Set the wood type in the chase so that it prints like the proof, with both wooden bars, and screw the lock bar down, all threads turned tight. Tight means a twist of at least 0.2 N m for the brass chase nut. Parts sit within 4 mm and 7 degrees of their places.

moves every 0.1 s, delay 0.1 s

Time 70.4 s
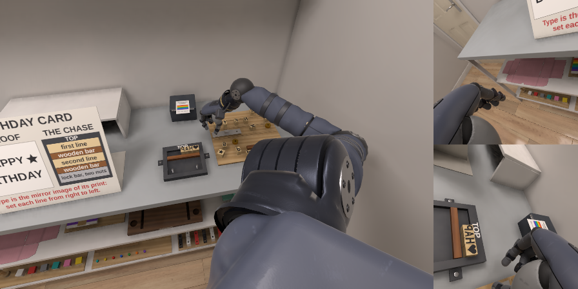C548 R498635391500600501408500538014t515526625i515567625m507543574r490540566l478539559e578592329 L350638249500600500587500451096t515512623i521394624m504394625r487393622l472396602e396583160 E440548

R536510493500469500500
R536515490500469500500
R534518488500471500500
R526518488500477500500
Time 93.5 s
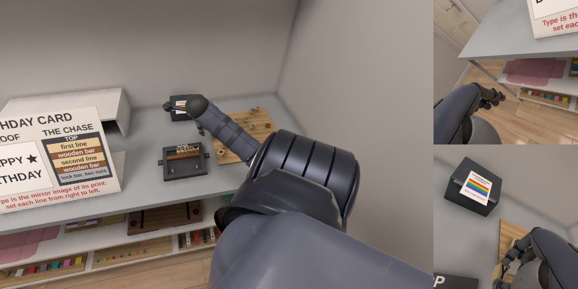C548 R483641394500600500511500599010t515530624i516565625m507545562r490543556l478542551e545618326 L350638249500600500587500451096t515512623i521394624m504394625r487393622l472396602e396583160 E440548

R455504478500483501500
R457506478500485501500
R464507481500488501500
R473506486500491501500
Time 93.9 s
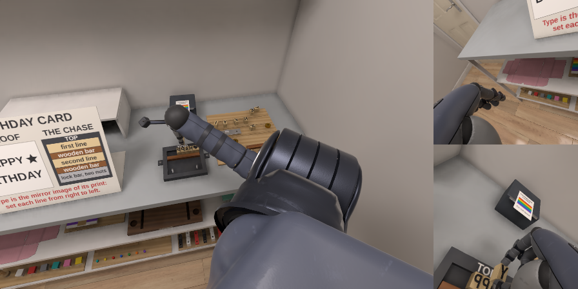C548 R462644383500600500485500599010t515530624i516565625m507545562r490543556l478542551e535621326 L351638249500600500587500451096t515512623i521394624m504394625r487393622l472396602e396583160 E440548

R482507491499495501500
R491509495499498500500t502512497
R496507498500499500500
hold
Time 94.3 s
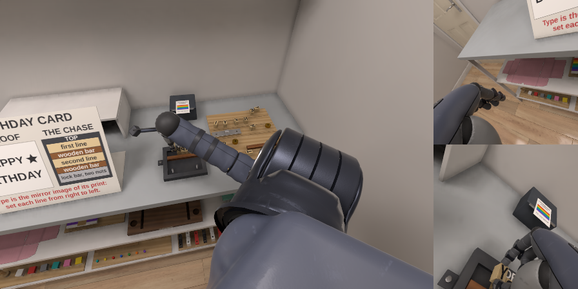C548 R456647380500600500480500598010t515530624i516565626m507545562r490543556l478542551e533622325 L351638249500600500587500451096t515512623i521394624m504394625r487393622l472396602e396583159 E440548

hold
hold
R501500499
R501500499500501500500
R501502499
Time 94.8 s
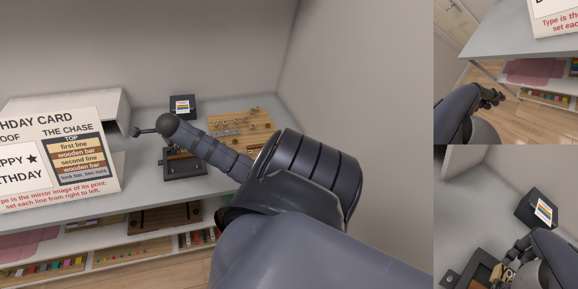C548 R457647380500600500481500598010t516530624i516565626m507545562r490543556l478542551e533622325 L350638249500600500587500451096t515512623i521394624m504394625r487393622l472396602e396583159 E440548

R501504499
R500507500
R500509500
R500510500
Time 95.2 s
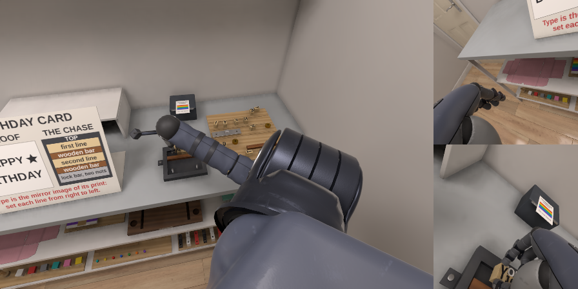C548 R457649380500600500481500598010t516530624i516565626m507545562r490543556l478542551e533622324 L350638249500600500587500451096t515512623i521394624m504394625r487393622l472396602e396583160 E440548

R500510500e504500499
R501509500
R502506501
R502503502
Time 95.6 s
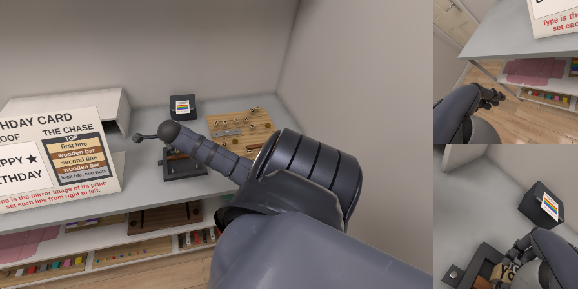C548 R457654380500600500481500598010t516530624i516565626m507545562r490543556l478542551e534623323 L350638249500600500587500451096t515512623i521394624m504394625r487393622l472396602e396583159 E440548

hold
hold
R500500500
hold
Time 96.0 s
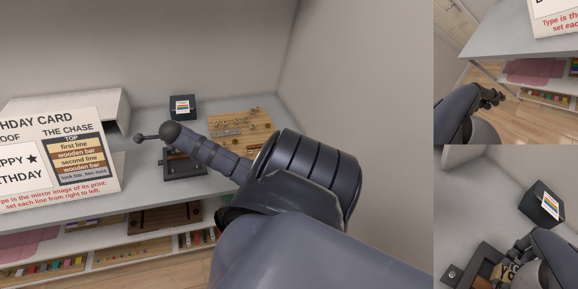C548 R457654381500600500481500598010t516530624i516565625m507545562r490543556l478542551e535623323 L350638249500600500587500451096t515512623i521394624m504394625r487393622l472396602e396583160 E440548

hold
Rt501506499i501494499
Rt499500500i500499500
Rt500499500i500501500
Rt500497500i500503500
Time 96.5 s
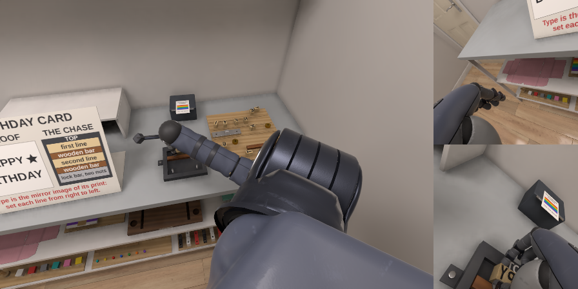C548 R457654381500600500481500598012t515529625i516566626m507545562r490543556l478542551e534623323 L350638249500600500587500451096t515512623i521394624m504394625r487393622l472396602e396583160 E440548

Rt500497500i500504500
Rt500497500
Ri500501500
Ri500499500
hold
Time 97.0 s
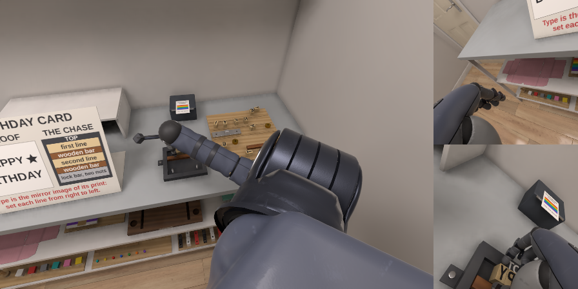C548 R457654381500600500481500598017t515525625i516569626m507545562r490543556l478542551e534623323 L350638249500600500587500451096t515512623i521394624m504394625r487393622l472396602e396583159 E440548

hold
R500493500t500497500i500502500m500499504r500498502l500499501
R502485500500499500500m500499506r500498506l501498505
R507476500500495500500m500500506r500498505l501499504
R514471500500490500500i499501500m499500506l501498504
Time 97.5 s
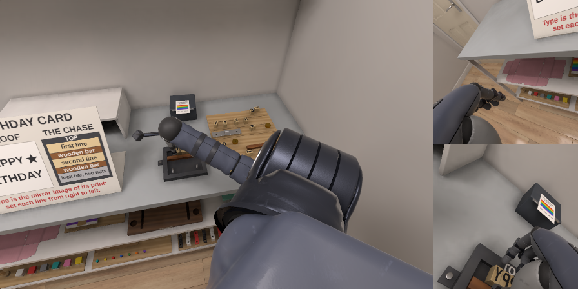C548 R459648381500600500478500597020t515523625i516571626m507544568r490540561l478540555e536621325 L351638249500600500587500451096t515512623i521394624m504394625r487393622l472396602e397583159 E440548

R526468500500484500500m499499505r500501504l501498503
R536469499500478500500m500500502r500500504
R543475498500474500500m500500502r500501503l500500502
R547483497499472500500m500500502r500500502
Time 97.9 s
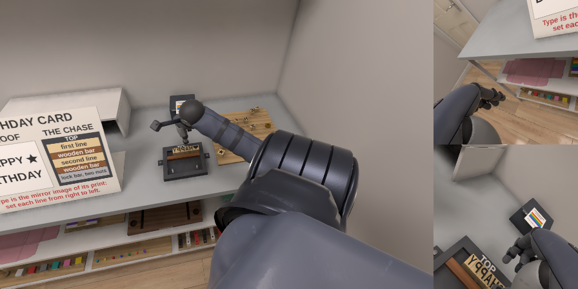C548 R473635380500600500448500586020t515523625i515572626m506544572r490540565l479538558e556613328 L350638249500600500587500451096t515512623i521394624m504394625r487393622l472396602e396583159 E440548

R549494498499472500500l500501501
R548505499500473500500l500501501
R544516499500475500500
R538523499500478500500
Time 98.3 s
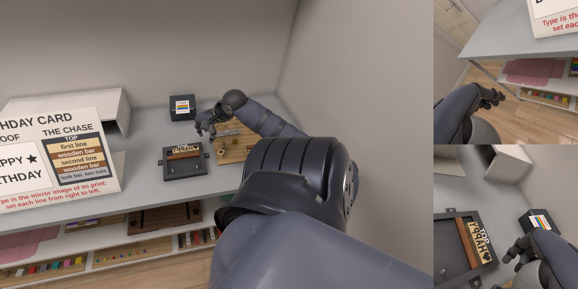C548 R494637380500600500418500558020t515523625i515572626m506543574r490540566l478539559e576603319 L350638249500600500587500451096t515512623i521394624m504394625r487393622l472396602e396583160 E440548

R527524499500484500500
R517521500500489500500
R509516500500493500500
R504512499
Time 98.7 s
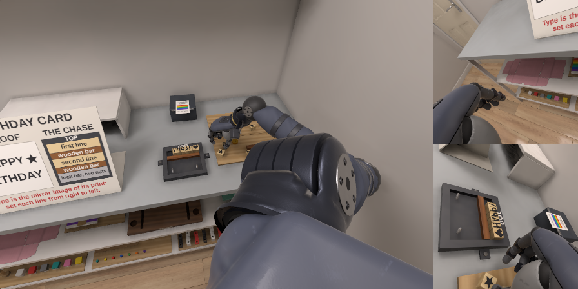C548 R503646380500600500409500541020t515523625i515572626m506543574r490540566l478539559e581602315 L350638249500600500587500451096t515512623i521394624m504394625r487393622l472396602e396583159 E440548

R501507499500499500500
hold
hold
R500506500
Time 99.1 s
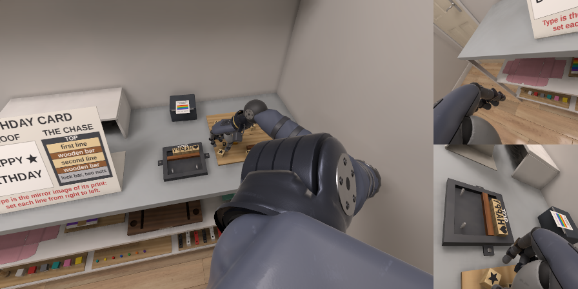C548 R503648380500600500408499540020t515523625i515572626m506543574r490540566l478539559e581602315 L350638249500600500587500451096t515512623i521394624m504394625r487393622l472396602e396583160 E440548

R500512500
R500514500
R500511500
R500508499
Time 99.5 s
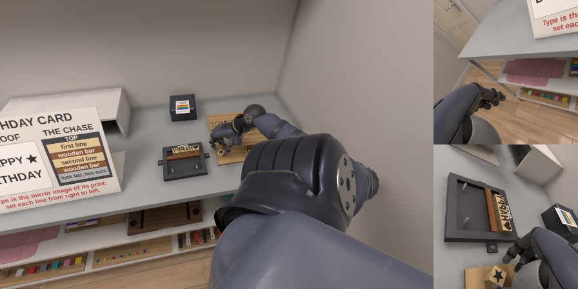C548 R503653380500600500408500540020t515523625i515572626m506543574r490540566l478539559e580604314 L350638249500600500587500451096t515512623i521394624m504394625r487393622l472396602e396583159 E440548

R500506499
R500503500
hold
hold
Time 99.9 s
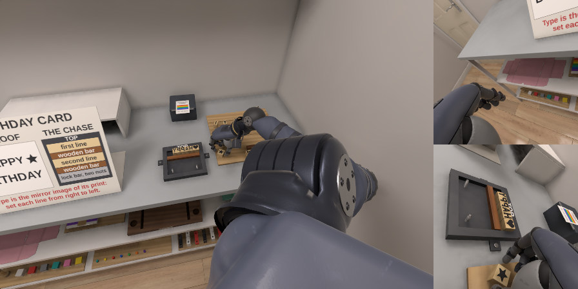C548 R503655380500600500408500540020t515523625i515572626m506543574r490540566l478539559e579604313 L350638249500600500587500451096t515512623i521394624m504394625r487393622l472396602e396583159 E440548

Rt500505500i500493500
Rt500506500
Ri500492500
Rt500505500i501492500
Rt500505500
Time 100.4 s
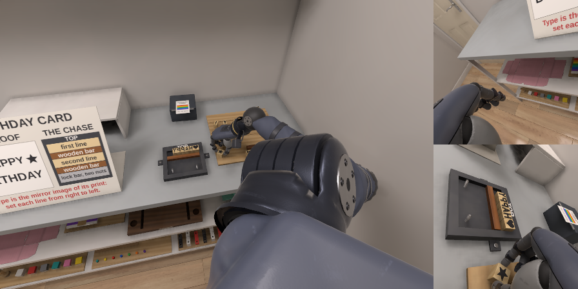C548 R503654380500600500408500540012t515528625i515565626m506543574r490540566l478539559e579604313 L350638249500600500587500451096t515512623i521394624m504394625r487393622l472396602e396583160 E440548

Rt500504499i501494498
Rt500508497i501491496m500500498r500500498l501500498
Rt501513496i502487495m500500497r500500497
Ri501489496m500500497l501501497
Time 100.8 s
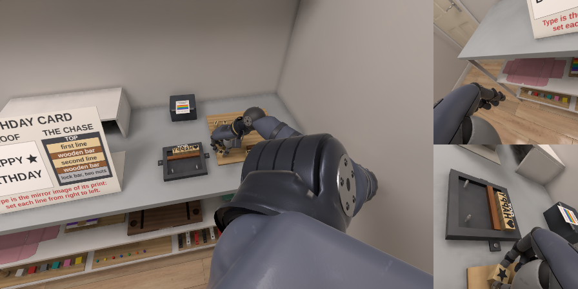C548 R503654379500600500408500540010t515528624i516562625m506544572r490540564l479539558e579604313 L350638249500600500587500451096t515512623i521394624m504394625r487393622l472396602e396583159 E440548

Rm500500497r500500497
Rt502512497m500500497r500500497l501500498
Ri502489497m500500497l500500498
Rm500500497r500500497l500500498
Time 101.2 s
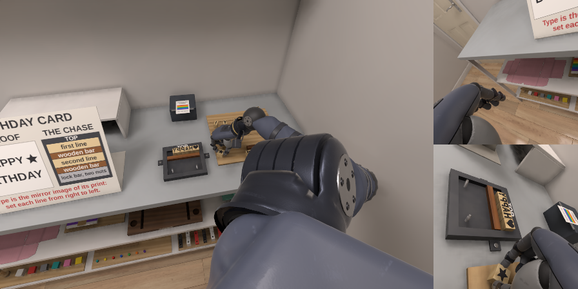C548 R503654380500600500408500540010t515528624i515562625m506544569r490540561l479540555e579604313 L350638249500600500587500451096t515512623i521394624m504394625r487393622l472396602e396583159 E440548

R500499500
R500495500t501512497m500500497r500501497l500501498
R501489500500499500500
R502482498500497500500m500500497r500501498l500501498
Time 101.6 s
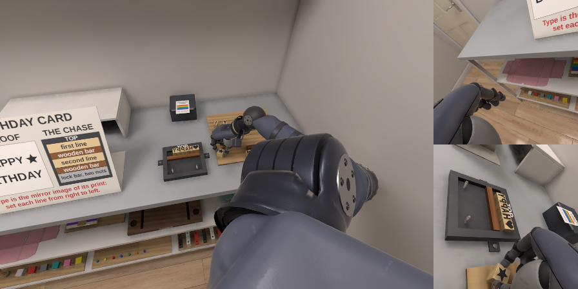C548 R503652379500600500408500540010t515528624i516562625m506544565r490541558l478541552e580603314 L350638249500600500587500451096t515512623i521394624m504394625r487393622l472396602e396583159 E440548

R503479496500494500500
R506490492500488500500
R509504489500483500500m500501499r500501499
R507513492499488500500
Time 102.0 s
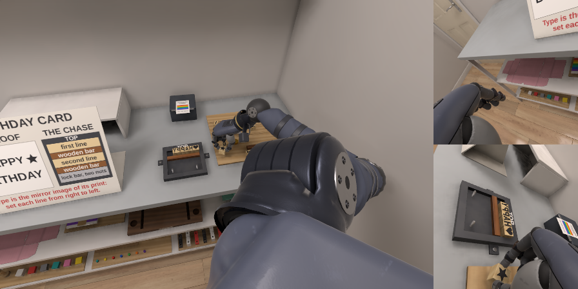C548 R506648376500600500403500523010t515528624i516562625m506544563r490542557l478541551e583600314 L350638249500600500587500451096t515512623i521394624m504394625r487393622l472396602e396583160 E440548

R503516498
R500514500
R499510500
R500506500
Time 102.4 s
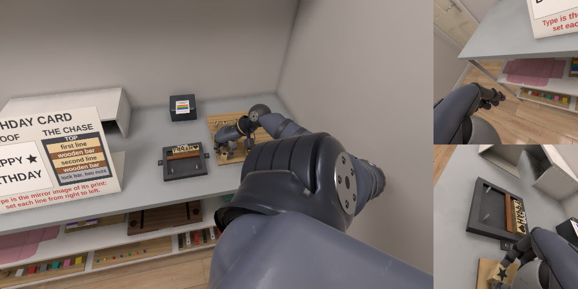C548 R506654376500600500402500520010t515528624i516562625m506545563r490542556l478541551e582601314 L350638249500600500587500451096t515512623i521394624m504394625r487393622l472396602e396583159 E440548

hold
hold
Rt501509498i501492498r500501500
Rt500503499i500497499r500501500
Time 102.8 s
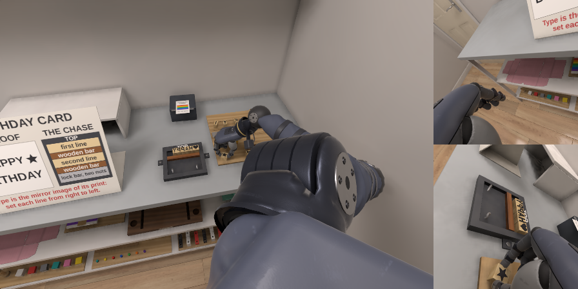C548 R506655376500600500402500520011t515528624i516563626m506545563r490542556l478541551e582601314 L350638249500600500587500451096t515512623i521394624m504394625r487393622l472396602e396583159 E440548

Rt500499500i500501500r500499500
Rt500498500i500502500r500499500
Rt500497500i500503500
Rt500496500i500504500
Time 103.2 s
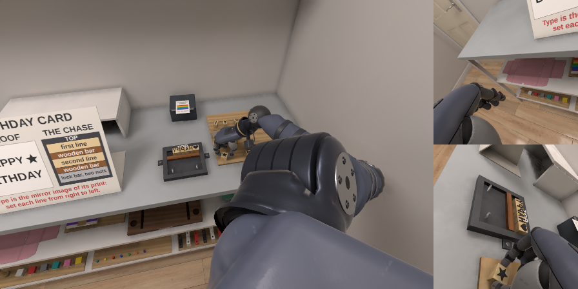C548 R507655376500600500402500520014t515526624i516565626m506545563r490542556l478541551e582601314 L350638249500600500587500451096t515512623i521394624m504394625r487393622l472396602e396583159 E440548

Rt500492500i500510500m500498503r500500503l500499501
Rt500494500m500499506r500499504l501498505
Rm500500506r500499507l500499504
Rm500500506l500499503
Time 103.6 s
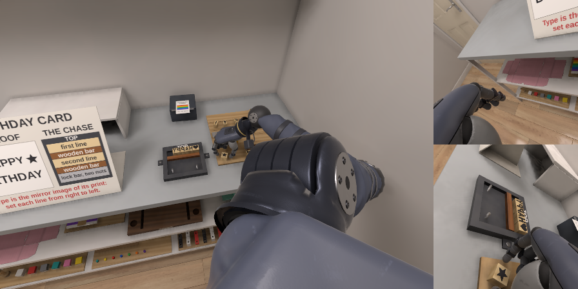C548 R507655376500600500402500520025t515519624i516575626m506544568r490541561l478540555e582601314 L350638249500600500587500451096t515512623i521394624m504394625r487393622l472396602e396583159 E440548

Rm500500505r500499504l500500502
Rm500500504r500500502
Rr500500502l501500502
hold
Rl500500502
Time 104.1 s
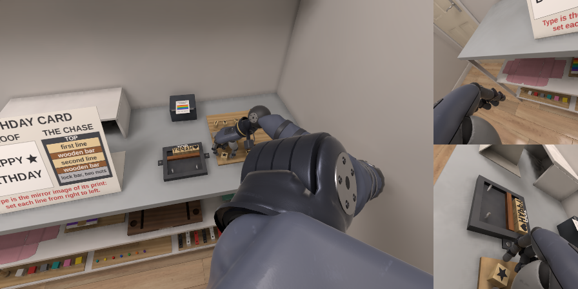C548 R507655376500600500402500520026t515518624i516575626m506544574r490540566l479539559e582601314 L350638249500600500587500451096t515512623i521394624m504394625r487393622l472396602e396583159 E440548

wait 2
R500500500500513500500
R500500500500527499500e500513478
R501500499500537499500
R500499499501543500500e484530465
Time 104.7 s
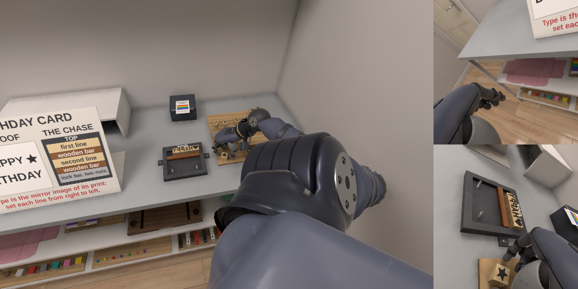C548 R507655376500600499411501546026t515518624i516575626m506544574r490540566l478539559e581606306 L350638249500600500587500451096t515512623i521394624m504394625r487393622l472396602e396583159 E440548

R499499500501547500500
R499500500500549500500
R499500500500549499500
R499500500500546499500
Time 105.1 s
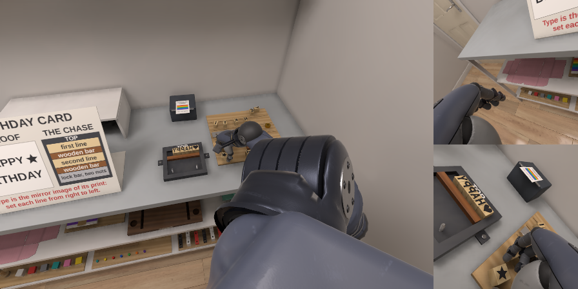C548 R507655376499600500464500593026t515518624i516575626m506544574r490540566l478539559e564623292 L350638249500600500587500451096t515512623i521394624m504394625r487393622l472396602e396583160 E440548

R499500500500540499500
R500501500500532499500e470512502
R500501500500518499500
hold
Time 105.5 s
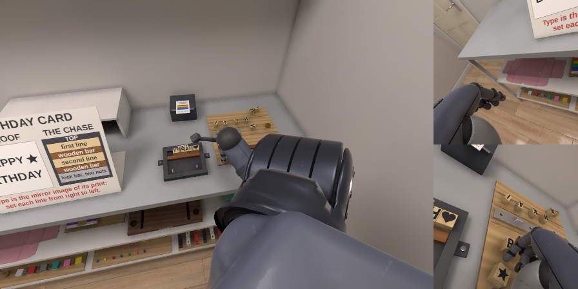C548 R507654376500600501518500598026t515518624i516575626m506544574r490540566l478539559e551630290 L351638249500600500587500451096t515512623i521394624m504394625r487393622l472396602e397583160 E440548

hold
hold
R500500500
R501500501
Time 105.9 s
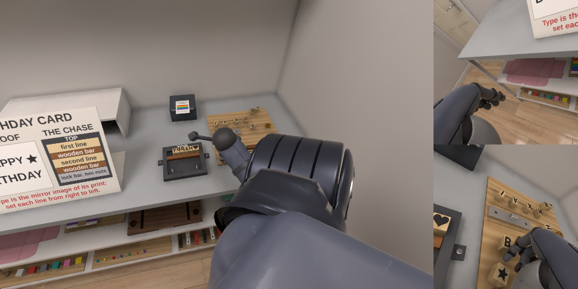C548 R507654376500600500520500598026t515518624i516575626m506544574r490540566l478539559e550630291 L350638249500600500587500451096t515512623i521394624m504394625r487393622l472396602e396583160 E440548

hold
hold
hold
R500500500
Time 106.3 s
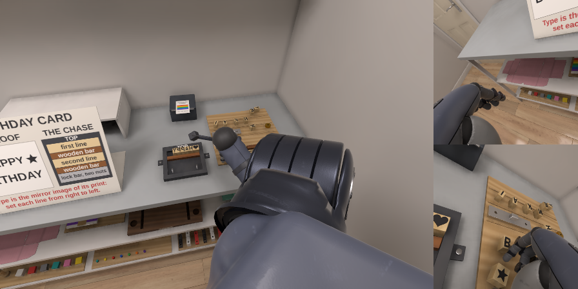C548 R507654376500600500520500598026t515518624i516575626m506544574r490540566l478539559e550630291 L350638249500600500587500451096t515512623i521394624m504394625r487393622l472396602e396583160 E440548

Rt500504500i500495500
Rt500505500
Rt500505500i500494500
Rt500504500i500494500
Rt500504500i500494500
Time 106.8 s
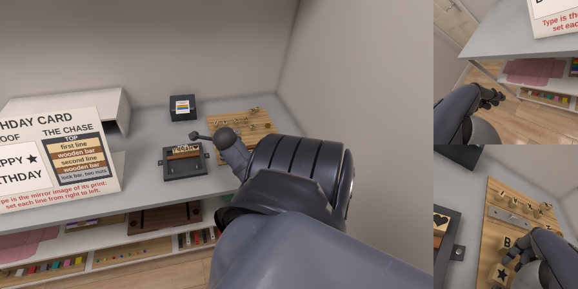C548 R507655376500600500520500598017t515524624i516568626m507544574r490540566l478539559e550630291 L350638249500600500587500451096t515512623i521394624m504394625r487393622l472396602e396583159 E440548

Rt500504500i500494500
Rt500504500i500494500
Rt499500500i500498500
Rt500505499i500494498
